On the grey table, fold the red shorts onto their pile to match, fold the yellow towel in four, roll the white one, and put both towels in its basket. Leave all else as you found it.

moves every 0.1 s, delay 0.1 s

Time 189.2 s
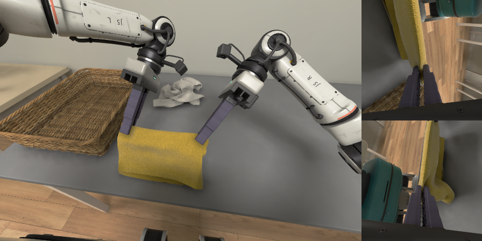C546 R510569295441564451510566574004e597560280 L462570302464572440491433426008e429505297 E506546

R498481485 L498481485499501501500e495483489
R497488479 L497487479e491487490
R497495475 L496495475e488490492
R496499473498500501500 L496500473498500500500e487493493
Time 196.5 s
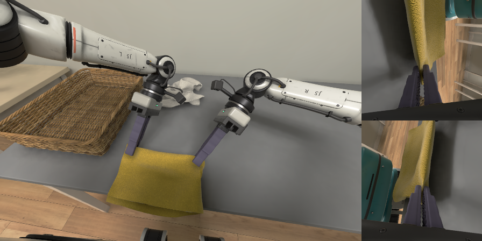C546 R510589293441563449509568573004e605542278 L462589300464570438491431428008e432512301 E506546

R503501521501500499500 L503502522501500500500
R503502522501500499500 L503502521501500500500
R503502522502500500500 L503502521502501500500
R503502521 L503502522
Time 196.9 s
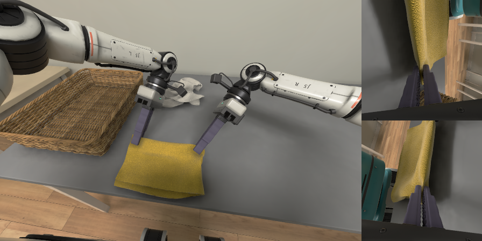C546 R511590301442564450510567574004e602542280 L463590308464571439491432427008e436515302 E506546

R503502520502501499500 L503502520502500500500
R502502519 L502502519
R502501516501500500500e490497506 L502501516502500500500
R502501513501500500500 L502501514
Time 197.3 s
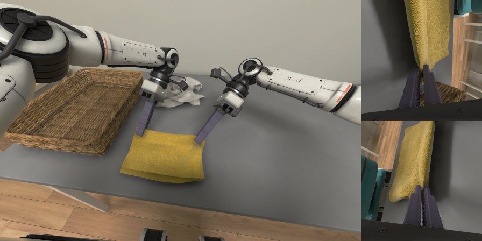C546 R512591310442565452510565575004e597543283 L464591318464572440491434425008e442519303 E506546

R502500511 L501501510
R501500508501500500500 L501501507
R500500504501500500500
L500500501501500500500
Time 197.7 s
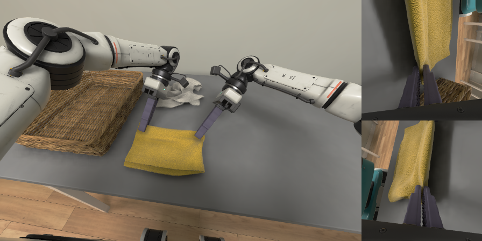C546 R513591315442566452510564576004e594542285 L465591322464573441491435425008e446523304 E506546

R500500500
L500499501501500500500
hold
R500500500500500500510 L500500500501500500510
